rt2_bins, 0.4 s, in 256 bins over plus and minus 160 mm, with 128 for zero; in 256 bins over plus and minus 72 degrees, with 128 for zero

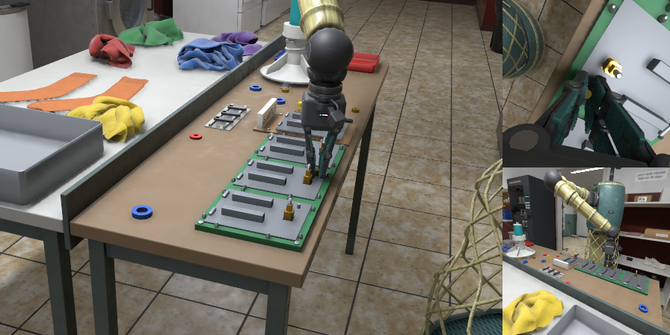R 607 -95 35, 0 0 -100, 94 -35 0, 9. Camera 1073 864 515, -29 -86 -42, -95 30 5

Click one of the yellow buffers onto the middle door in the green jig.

0 128 128 127 128 128 127 201
